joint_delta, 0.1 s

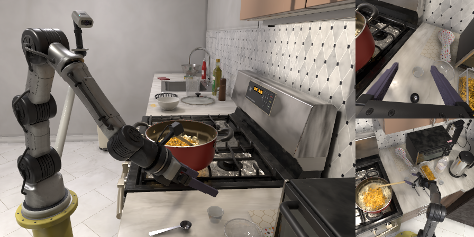R joints 36 11 12 111 77 44 62, 466 -138 1032, 73 31 -61, 39 -92 0, 80. Camera 371 -675 1386, 6 95 -32, 100 -6 0

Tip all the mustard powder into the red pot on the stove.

done
